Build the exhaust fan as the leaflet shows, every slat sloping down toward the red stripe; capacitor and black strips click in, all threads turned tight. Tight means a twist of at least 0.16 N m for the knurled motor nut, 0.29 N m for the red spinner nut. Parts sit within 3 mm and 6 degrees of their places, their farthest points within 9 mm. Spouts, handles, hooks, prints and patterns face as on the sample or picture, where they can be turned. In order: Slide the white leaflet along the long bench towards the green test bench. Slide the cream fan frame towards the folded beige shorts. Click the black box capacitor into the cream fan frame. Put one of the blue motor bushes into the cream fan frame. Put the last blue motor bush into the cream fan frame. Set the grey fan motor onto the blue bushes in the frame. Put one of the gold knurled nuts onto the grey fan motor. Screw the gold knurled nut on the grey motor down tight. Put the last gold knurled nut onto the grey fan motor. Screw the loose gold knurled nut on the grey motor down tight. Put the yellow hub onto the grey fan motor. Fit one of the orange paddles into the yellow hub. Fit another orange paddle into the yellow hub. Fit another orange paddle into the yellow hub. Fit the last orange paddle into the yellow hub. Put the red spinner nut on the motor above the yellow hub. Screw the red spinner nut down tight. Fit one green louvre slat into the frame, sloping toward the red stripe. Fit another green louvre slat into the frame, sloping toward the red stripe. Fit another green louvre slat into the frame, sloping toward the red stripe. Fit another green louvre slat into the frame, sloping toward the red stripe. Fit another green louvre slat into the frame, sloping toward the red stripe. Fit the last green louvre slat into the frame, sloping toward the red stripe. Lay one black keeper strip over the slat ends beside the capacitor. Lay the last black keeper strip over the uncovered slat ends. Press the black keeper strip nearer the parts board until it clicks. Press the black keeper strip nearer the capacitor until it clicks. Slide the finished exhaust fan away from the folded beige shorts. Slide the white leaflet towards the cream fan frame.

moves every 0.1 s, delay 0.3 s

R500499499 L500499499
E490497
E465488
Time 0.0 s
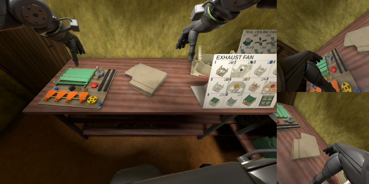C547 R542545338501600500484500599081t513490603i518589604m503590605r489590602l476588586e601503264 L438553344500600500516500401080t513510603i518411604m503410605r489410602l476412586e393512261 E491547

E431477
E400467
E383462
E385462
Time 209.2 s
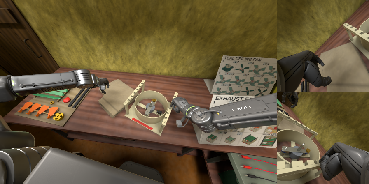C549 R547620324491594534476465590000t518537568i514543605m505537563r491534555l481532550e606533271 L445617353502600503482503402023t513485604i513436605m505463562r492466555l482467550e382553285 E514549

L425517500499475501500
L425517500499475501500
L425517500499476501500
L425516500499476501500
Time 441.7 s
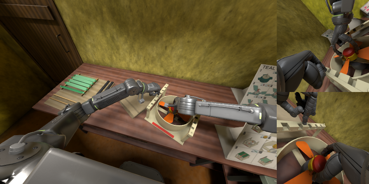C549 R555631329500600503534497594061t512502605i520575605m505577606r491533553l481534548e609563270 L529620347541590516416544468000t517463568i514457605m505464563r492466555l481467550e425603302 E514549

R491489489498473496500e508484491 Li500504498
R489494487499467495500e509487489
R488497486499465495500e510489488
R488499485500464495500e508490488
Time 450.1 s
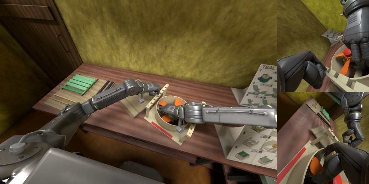C548 R540633317512598513428499570062t512501604i520575605m505575606r492534555l482533550e612555268 L529620347541590516416544468000t517463568i514457605m505464563r492466555l481467550e425603303 E514549

Rt503515500
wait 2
R502500500500501500500t503515500
R505498498500502500500
R506490497
R504482499
R502478500500501500500t501509500
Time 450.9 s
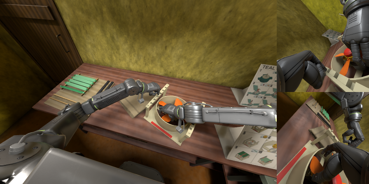C548 R540632317512598513428499570060t513502604i520575605m505575606r492534555l482533550e612555268 L529620347541590516416544468000t517463568i514457605m505464563r492466555l481467550e425603303 E514549

R500480500t500505500
R500487500t498492500
Rt497489500
Rt498490500
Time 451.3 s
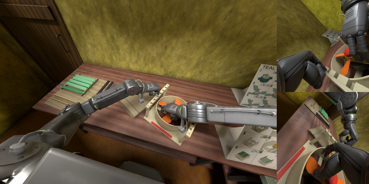C548 R541629316512598513429499571050t515513605i520575605m505575606r492534555l482533550e614552266 L529620347541590516416544468000t517463568i514457605m505464563r492466555l481467550e425603303 E514549

hold
hold
hold
hold
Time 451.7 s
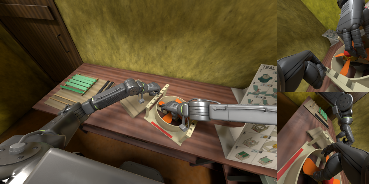C548 R541625316512598513430499571056t513507605i520575605m505575606r492534555l482533550e614550265 L529620347541590516416544468000t517463568i514457605m505464563r492466555l481467550e425603303 E514549

hold
R500501501
R500501502
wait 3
R501492501500501502500 L500507500
R501482501500502503500e504487493 L499499500
R502469501500503505500e504479489 L496489501499498503500
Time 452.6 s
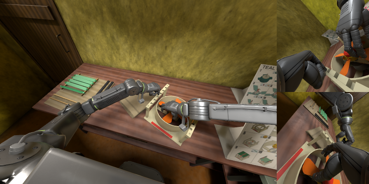C548 R541625316512598513430499571059t513504605i520575605m505575606r492534555l482533550e614550265 L529620347541590516416544468000t517463568i514457605m505464563r492466555l481467550e425603303 E514549

R503460500500503506500 L491479502498495504500
R507455500500504508500 L482471503498489505500i501504498
R515455502500504509500 L474469504497484506500i499497501
R527459506501505510500 L468470507496480508500i499495502
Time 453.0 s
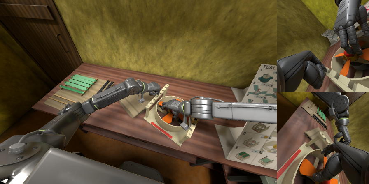C549 R541620316509599513431497573059t513504605i520575605m505575606r492534555l482533550e614546262 L529619346540591515415542467000t517463568i515461604m505464563r492466555l481467550e425602302 E514549

R539464511501505510500e518497459 L465473509495478508500
R549470514501506510500e518503457 L464474510494477509500i500499500
R557473516501506510500 L463474511494476508500i500499500e490479510
R560475517502506511500 L464474510493477508500e487470514
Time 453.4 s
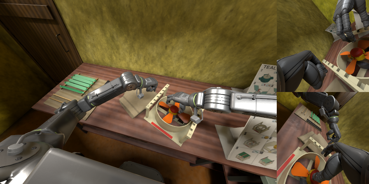C549 R544608316502599513434492575059t513504605i520575605m505575606r492534555l482533550e618539253 L523611347533593517418537457000t517464568i515463604m505464563r492466555l481467550e423600303 E514549

R561475517502506511500 L465476509493478507500i500499501e485463515
R561476517502506511500 L472480507494482506500e488466513
R560476516502506510500 L479485505496487504500e491474509
R556479514502505509500 L487491503
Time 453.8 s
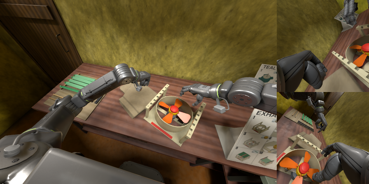C549 R562597321490598514442483579059t513504605i520575605m505575606r492534555l482533550e624541239 L509602351518597517431525432000t517463568i515460604m505464563r492466555l481467550e419594306 E514549

R550480512502505508500 L493496501499497501500
R538485510502504507500
R527489507
R515493504
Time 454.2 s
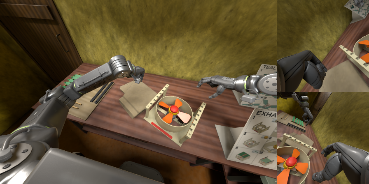C549 R579590326480597517449475582059t513504605i520575605m505575606r492534555l482533550e626545231 L502597353511598515442518421000t517463568i515459605m505464563r492466555l481467550e415584309 E514549

hold
hold
hold
hold
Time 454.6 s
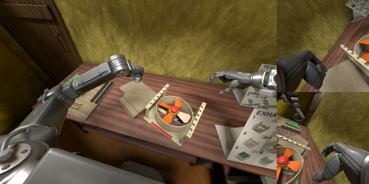C549 R592585330474595519454470584059t513504605i520575605m505575606r492534555l482533550e626547230 L501596354510598514443517420000t517463568i515459605m505464563r492466555l481467550e415584309 E514549

hold
hold
R497499498 L499500500
R497499497
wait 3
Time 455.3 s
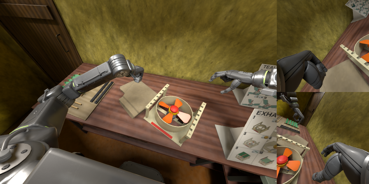C549 R593585330474595519454470584059t513504605i520575605m505575606r492534555l482533550e626547230 L501596354510598514443517420000t517463568i515459605m505464563r492466555l481467550e415584309 E514549

R499499499
B498503495
B495511484
B490521469
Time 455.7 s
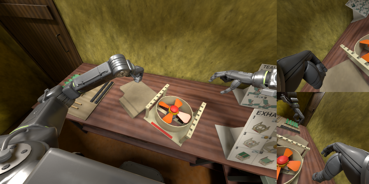C549 R592585330474595519454470584059t513504605i520575605m505575606r492534555l482533550e626547229 L501596354510598514443517420000t517463568i515459605m505464563r492466555l481467550e415584309 E514549

B486531455
L495499498 B483539444
B481545435
B479549428
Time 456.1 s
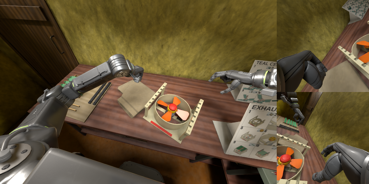C549 R592585329474594519454470584059t513504605i520575605m505575606r492534555l482533550e626547231 L500597354510599514443517420000t517463568i515459605m505464563r492466555l481467550e413584308 E514549

B478552424
B478552425
B479549428
B481545435
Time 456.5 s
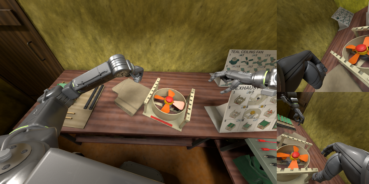C549 R592584330474595519454470584059t513504605i520575605m505575606r492534555l482533550e626547230 L501596354510598514443517420000t517463568i515459605m505464563r492466555l481467550e414584309 E514549

B484539444
B487530455
R501500500500500501500 B491520468
B495511484
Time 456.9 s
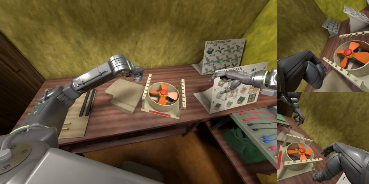C549 R593584330474595520454470584059t513504605i520575605m505575606r492534555l482533550e629547233 L501596354510598514443517420000t517463568i515459605m505464563r492466555l481467550e416584309 E514549

hold
hold
R500500499
hold
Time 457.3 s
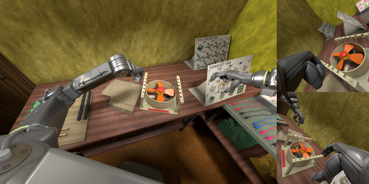C549 R593584330474594520454470584059t513504605i520575605m505575606r492534555l482533550e627547230 L501597354510598514443517420000t517463568i515459605m505464563r492466555l481467550e416584310 E514549

hold
hold
hold
hold
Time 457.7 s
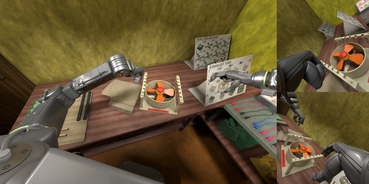C549 R592585330473594519454470584059t513504605i520575605m505575606r492534555l482533550e626547229 L501597354510599514443517420000t517463568i515459605m505464563r492466555l481467550e414584309 E514549

hold
Lt500500508i499492502
Lt499508526i498475503
Lt497530535i498461501
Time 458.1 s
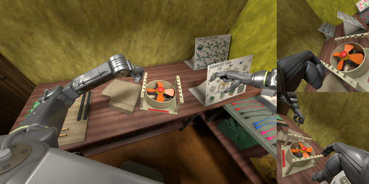C549 R592585330473594520454470584059t513504605i520575605m505575606r492534555l482533550e626547229 L501597354510598514443517420000t517463568i515459605m505464563r492466555l481467550e415584309 E514549

Lt496545525i499462497l501500500
Lt497536510
Lt498520500i500490497
Lt499508499
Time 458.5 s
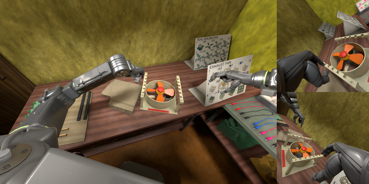C549 R592585330473594520454470584059t513504605i520575605m505575606r492534555l482533550e626547229 L501596354510598514443517420022t515480600i512428608m505464563r492466555l481467550e415584309 E514549

Li500497499
hold
Ri500501500
Rt514506501i500508499m500503500r500500501
Rt537527495i501522494m500513500r500498512l500498504
Rt546548481i501530488m499533495r497520539l497506524
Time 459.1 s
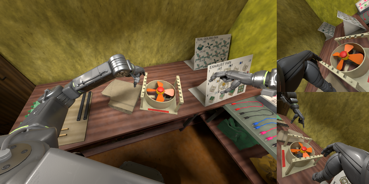C549 R592585330473594520454470584059t513504605i520575605m505575606r492534555l482533550e626547229 L501597354510598514443517420059t512510603i512413604m505464563r492466555l482467550e415584309 E514549

Rt530562466i502532481m499541487r494563540l489536537
Rt498559463i501522483m498532485r494587509l482565519
Rt486538475i501512489m499516489l486559499
Rt488516489i500503497m499508493r500522489l497535485
